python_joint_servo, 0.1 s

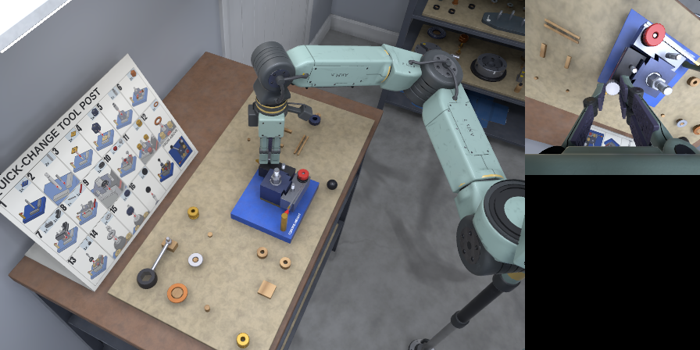R joints 55 102 -74 99 -75 103 -163, 716 -35 112, 0 1 -100, -50 87 0, 23. Torso joints 585. Base. Camera 421 551 906, 28 -53 -80, -87 -48 1
arm.servo_j([0.961, 1.774, -1.291, 1.727, -1.318, 1.804, -2.842])
arm.gripper.move(0.023)
torso.move(0.585)
base.move(0.000, 0.000, 0.000)

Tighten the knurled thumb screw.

arm.servo_j([0.966, 1.783, -1.299, 1.729, -1.310, 1.794, -2.727])
arm.gripper.move(0.013)
